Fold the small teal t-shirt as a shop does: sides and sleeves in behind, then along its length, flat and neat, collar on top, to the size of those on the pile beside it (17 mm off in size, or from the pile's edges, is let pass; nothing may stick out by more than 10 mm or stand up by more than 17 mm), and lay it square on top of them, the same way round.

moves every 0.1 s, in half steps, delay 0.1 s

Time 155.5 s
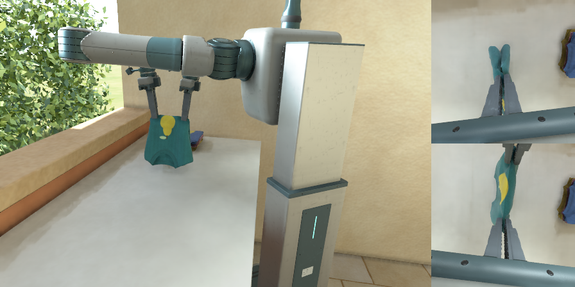C519 R468577550486599502514500599006e538521608 L437577555514599498514500599005e398503477

hold
hold
hold
hold
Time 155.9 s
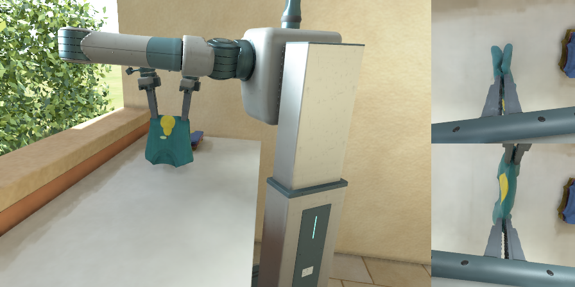C519 R468577550486599502514500599006e538521608 L437577555514599498514500599005e398503477

hold
R504504502 L504502500
R504510502 L504508502
R504514502 L504514502
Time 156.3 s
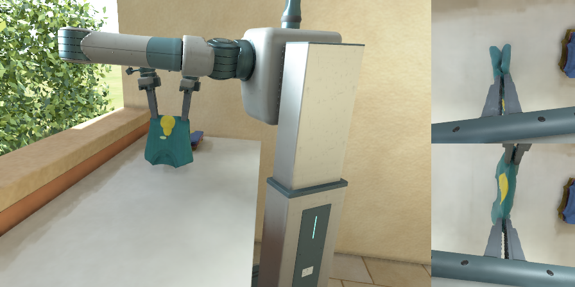C519 R468577551486599502514500599006e538521608 L437577555514599498514500599005e398503477

R504516502 L504516502
R504518502 L504518502
R504518502 L504518502
R504518505 L503518504
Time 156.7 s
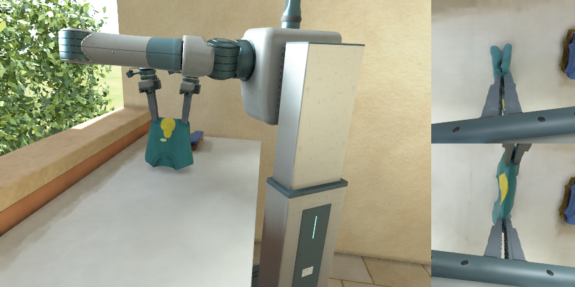C519 R469580551487599502514500599006e539523608 L437580555514599498514500599005e398504478

R505516507 L503516506
R505516512 L505516512
R507514517 L506514519
R507514522 L507514522
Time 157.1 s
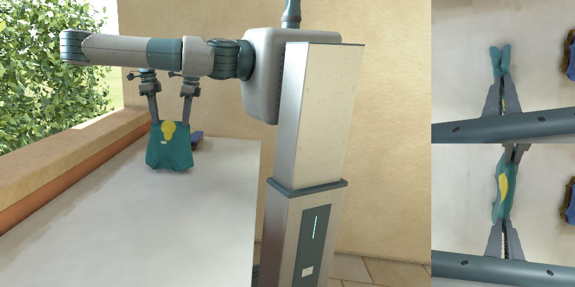C519 R469583552486599502514500599006e540525609 L437583557514599498514500599005e398505479

R508516524 L506514523
R505518521 L506518519
R504520513 L506520514
R503520504 L504520505
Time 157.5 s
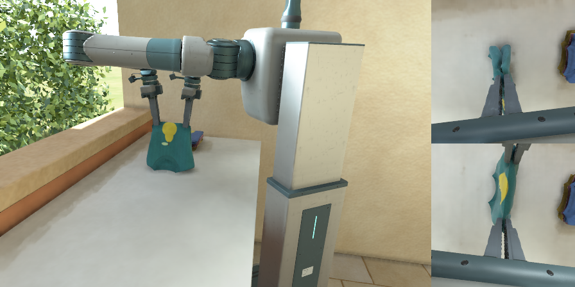C519 R469586556486599502514500599006e542526611 L438586561514599498514500599005e398506484

R503518495 L501516494
R500514482 L500514482
R499510472 L499510472
R499510468 L499510468
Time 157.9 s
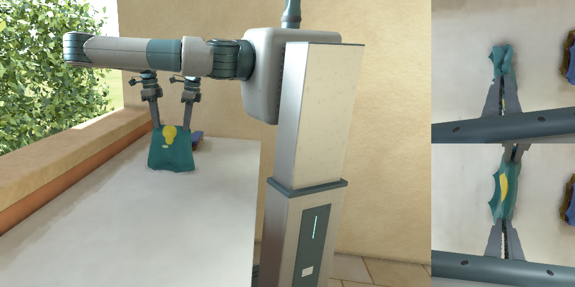C519 R469589555486599502514500599006e542528611 L438589560514599498514500599005e398507484

R499510468 L499510468
R498514470 L498512470
R499516472 L499514472
R499516477 L500516478
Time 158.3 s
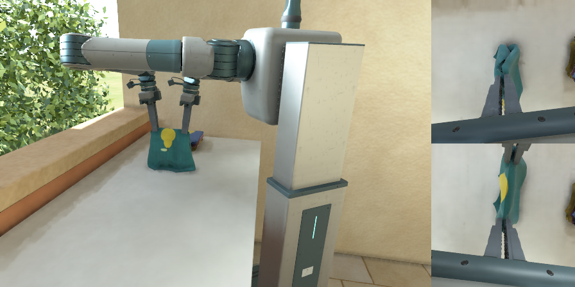C519 R468592550487599502514500599006e540530608 L437591555514599498514500599005e398508479

R500516482 L500518482
R501518489 L501518489
R503520495 L502518496
R503520499 L502518501
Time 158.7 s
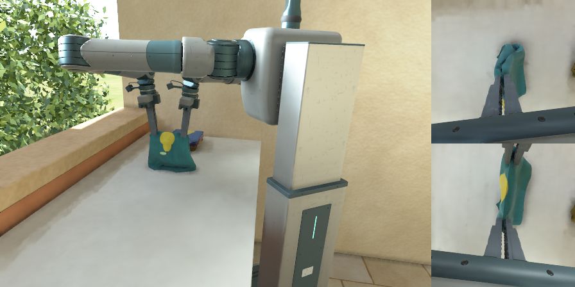C519 R468595548486599502514500599006e538531606 L437595552514599498514500599005e398509476

R504518502 L504518502
R504518505 L504518502
R504518505 L505518503
R503516506 L504516505e499502515
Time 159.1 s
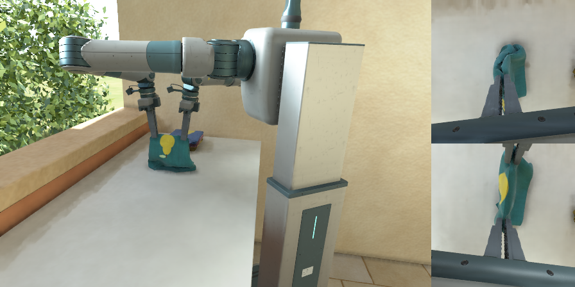C519 R468598548487599502514500599006e538533606 L437598552514599498514500599005e398510477

R503514506 L503514506e499498515
L502508505
R504504502
L503500499
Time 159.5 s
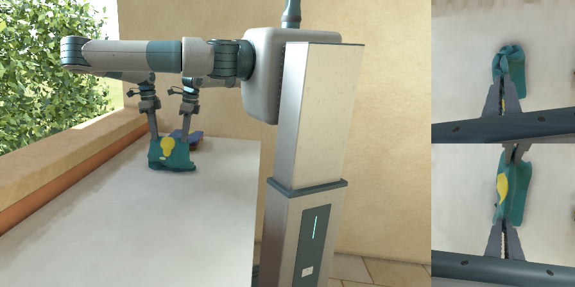C519 R468600549486599502514500599006e539535606 L437601553514599498514500599005e398510479

hold
hold
L504498502
R504498509 L504498509
R507498517 L506498519
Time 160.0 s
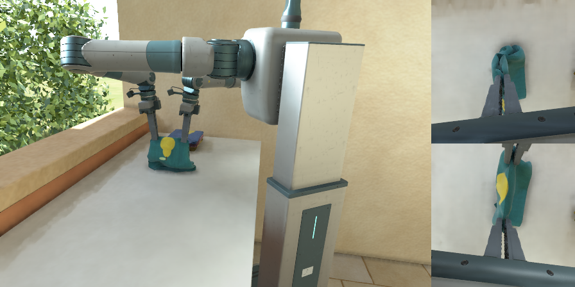C519 R468601549486599502514500599006e539535606 L437601554514599498514500599005e398510479

R509500527499500502500 L507498526497500501500
R508500531497500501500 L508500531
R508502536 L508500536497500501500
R507502538496500500500 L509502539497500501500
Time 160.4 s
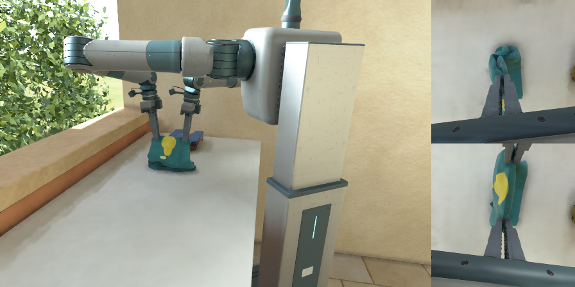C519 R469601553486599501514501599006e542535609 L437601558514599497514501599005e398510484

R507504538496500500500 L509504539496500500500
R508506540495500502500 L509506539495500502500
R509514539492500503500 L509514539493500501500
R510522541492500503500 L509520539492500503500
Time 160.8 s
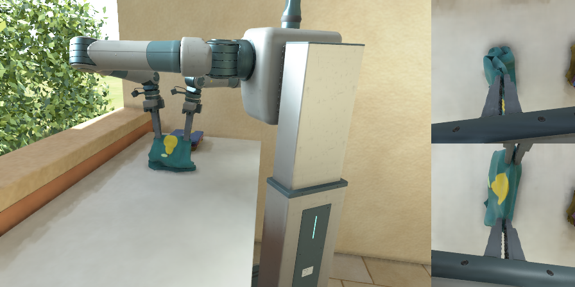C519 R470602560486599498514504599006e546536612 L438602564513599494514504599005e398510492

R509530539490500502500 L509530539490500502500
R509534539488500501500 L509534539489500503500
R509538539487500502500 L509538539489500503500
R509540539487500502500 L509538539489500503500e517514579
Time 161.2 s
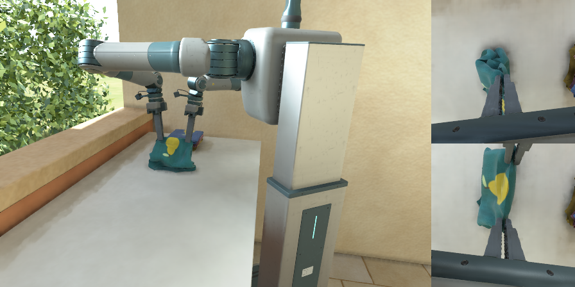C519 R471607566485599492514510599006e553539616 L440607571512599488514510599005e399512503

R509538539487502502500 L509538539487500502500e521512581
R509536539487500502500 L509536539487500502500e524516580
R509536539489500503500 L507536538487500502500
R510538537489500503500 L508538536490500502500
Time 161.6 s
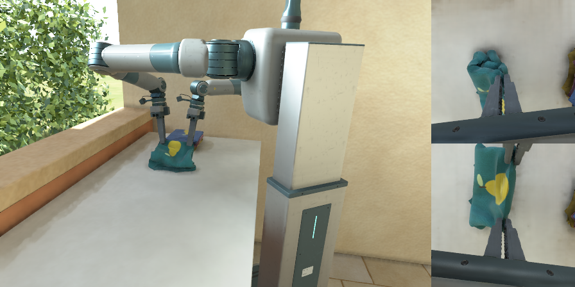C519 R472613573484598485514517598006e559545619 L441613577512598481513517598005e402514516

R508536536489502503500 L508536536490500502500
R508534536488502501500 L508534536490500502500
R508532536488500501500 L509532534489502503500
R509532534490500502500 L508532533489502503500
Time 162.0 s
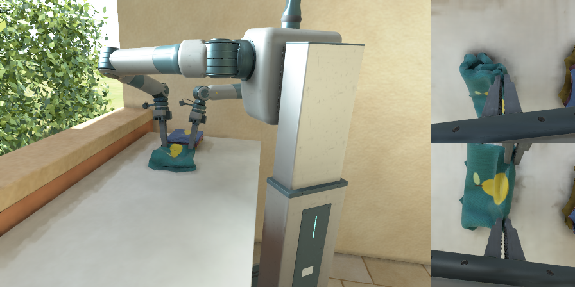C519 R473620579483596479514523596006e565549620 L442620583511596475513523596005e407518526

R508530531489500503500 L508528531490500502500
R508528529490500502500 L508528529490500502500
R508526529490500502500 L506526528492500503500
R506524523492500503500 L507524526492500503500
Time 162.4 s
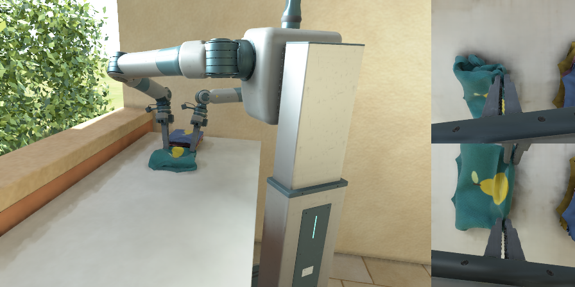C519 R474625584482595473513529595006e569553621 L443625589510595469514529595005e412522536

R506522523492500503500 L506520523492500503500
R506518519 L506516519
R504512513496500500500 L505510512
L504504505497500501500
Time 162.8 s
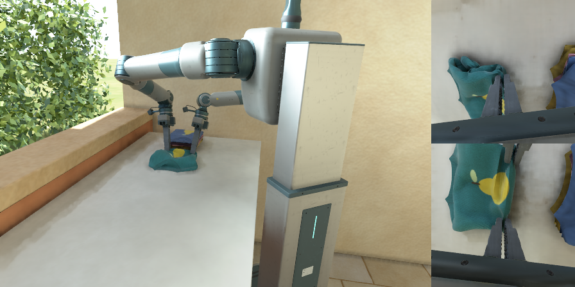C519 R475629588482593469513533593006e571555621 L443629593509593465513533593005e416526542

hold
L503498499
hold
hold
R504496500499500502524 L502498501500500500525
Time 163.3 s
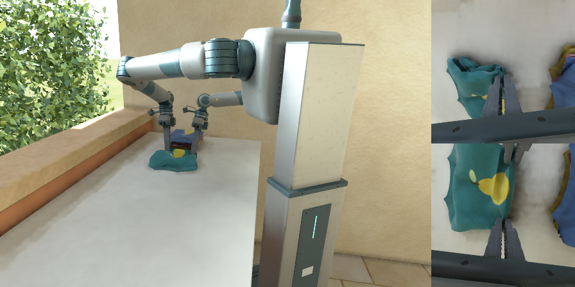C519 R475629589482593469513534593006e571556620 L443629593509593464513534593005e417527544

R504496502 L502496501
R504494502
R503494504500500500500 L503494504
R503492508504500500500 L504492509504500500500
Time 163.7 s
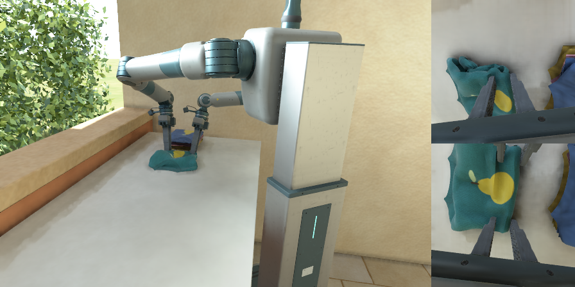C519 R475629589481593468513534593030e572556621 L443629593509593464513534593030e417527544

R504490513508500497500 L504488513509500500500
R506486519513500498500 L506484519514500498500e495488497
R507480522517500498500 L507478522517500498500
R507470522522500498500 L506470523522500498500
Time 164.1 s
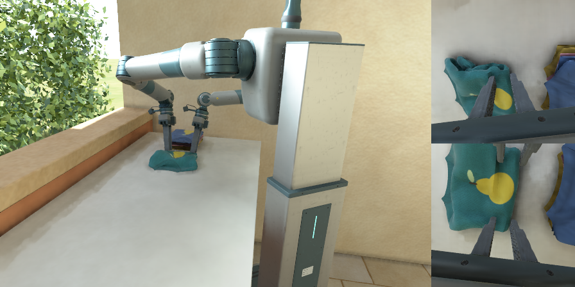C519 R475628591482594471513531594030e571554621 L444628595509594468513531594030e417526543

R506462519526500498500 L506462519524500497500
R504450509529500497500 L503450508529500497500
R502438496531500496500 L502438496531500496500
R499428481531500496500 L499428481531500496500
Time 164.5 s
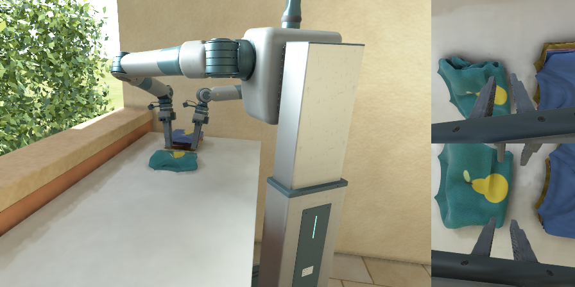C519 R476623594483597484514518597030e570548623 L444623599511597480514518597030e413522538

R499428472530500495500 L499426472530500495500
R500446475522500498500 L500444475e470474432
L501468485511500497500e484484465
R503488495
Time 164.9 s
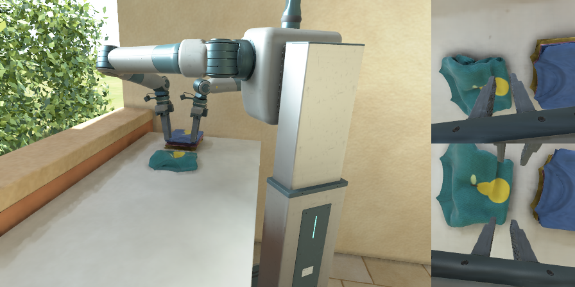C519 R475612591486599500514502599030e564539623 L444612595513599497514501599030e405516523

hold
R502496501
hold
hold
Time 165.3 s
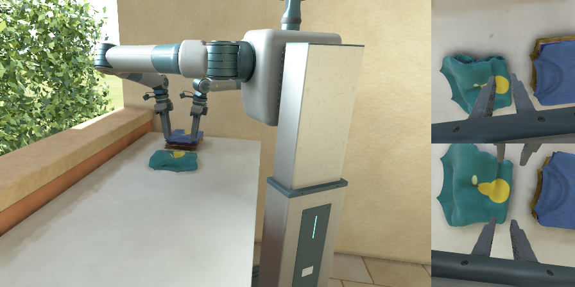C519 R475611591486599502514500599030e563538623 L444611595514599498514500599030e404515522

hold
R502498496 L504498497
R502498496
hold
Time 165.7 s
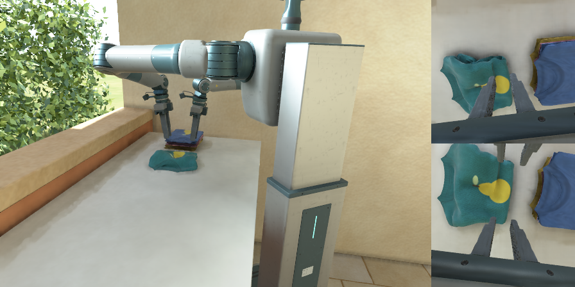C519 R475611590486599502514500599030e562538623 L444611595514599498514500599030e404515522

hold
B499501500
B494505500
B484512500
L501496494 B471521500
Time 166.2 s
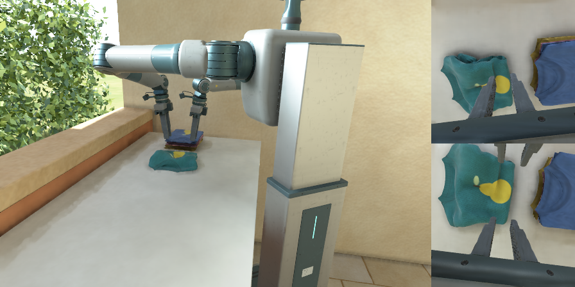C519 R475611589486599502514500599030e562538622 L443611594514599498514500599030e404515520

B461529500
B454534500
R500498496501500498500 B451536500
B450537499
